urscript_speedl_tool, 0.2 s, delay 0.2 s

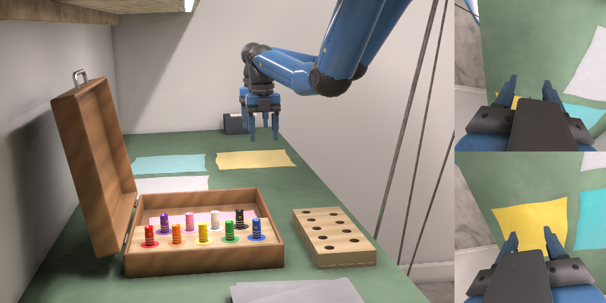R 78 312 1766, 0 100 0, -100 0 -7, 55. L 93 312 1566, 0 100 0, -100 0 -7, 55. Base. Camera 449, -1 22 98, 100 4 0

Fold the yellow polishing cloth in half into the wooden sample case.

speedl(in_tool([0.000, 0.000, 0.000, 0.00, 0.00, 0.00]), a=5) # right
rq_move(104) # right
speedl(in_tool([0.000, 0.000, 0.000, 0.00, 0.00, 0.00]), a=5) # left
rq_move(105) # left
set_base([0.134, -0.222, 0.00])
